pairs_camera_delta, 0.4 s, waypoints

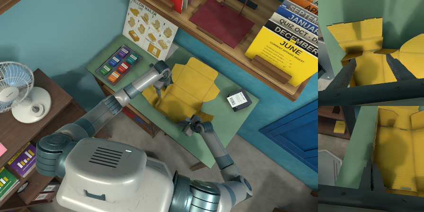R 130 111 1372, -47 -3 88, 59 -76 28, 3. L 31 -109 1366, 7 36 93, 58 -77 26, 88. Base. Camera 1369, 0 -35 -94

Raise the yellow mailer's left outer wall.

R: position x=+1 y=-1 z=+5 rotation rx=-0.2 ry=+0.1 rz=+0.2 grip=-3 | L: position x=+24 y=-32 z=+24 rotation rx=-1.2 ry=-1.3 rz=+0.4 | base forward=+0 left=+0 turn_left=+0.0
